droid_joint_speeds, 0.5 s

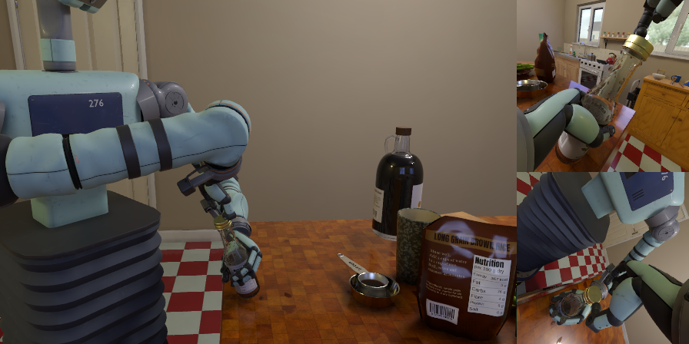R joints 80 19 -59 73 -96 104 46, 401 91 186, 6 32 -95, -95 30 5, 23, tips 13 14 90, 13 64 91, 5 37 61. L joints 4 38 -31 120 24 -33 92, 415 101 57, 24 -82 -52, -97 -21 -11, 3, tips 13 -26 102, 19 -45 101, 4 -40 102. Torso joints 323. Camera 878 -349 429, -64 73 -25, 75 66 0

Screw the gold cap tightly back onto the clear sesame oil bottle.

[-0.04, -0.05, -0.04, -0.06, -0.01, -0.05, -0.04, 0.69, 0.000, 0.002, 0.002, 0.000, 0.000, 0.000, 0.000, 0.000, 0.000, 0.00, 0.00, 0.00, 0.00, 0.00, 0.00, 0.00, 1.00, 0.000, 0.000, 0.000, 0.000, 0.000, 0.000, 0.000, 0.000, 0.000, 0.000]
